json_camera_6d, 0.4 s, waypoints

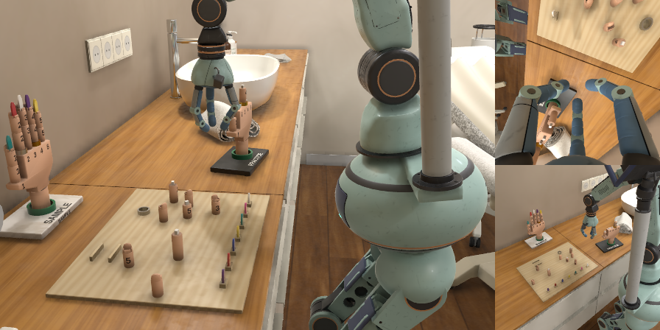R -77 -95 1126, 1 93 37, -95 -10 28, 30, tips 0 -23 147, 20 11 147, -20 11 147. Base. Camera 482, -1 -93 -36
{"arm": {"position": [-0.077, -0.095, 1.126], "rotation": [-0.300, 0.356, -0.885, -0.954, -0.103, 0.282], "gripper": 0.030, "thumb": [0.000, -0.023, 0.147], "index": [0.020, 0.011, 0.147], "middle": [-0.020, 0.011, 0.147]}, "base": [0.000, 0.000, 0.000]}

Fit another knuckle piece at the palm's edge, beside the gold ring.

{"arm": {"position": [-0.105, -0.016, 1.062], "rotation": [0.267, 0.342, -0.901, -0.964, 0.097, -0.249], "gripper": 0.030, "thumb": [0.000, -0.023, 0.147], "index": [0.020, 0.011, 0.147], "middle": [-0.020, 0.012, 0.147]}, "base": [0.000, 0.000, 0.000]}
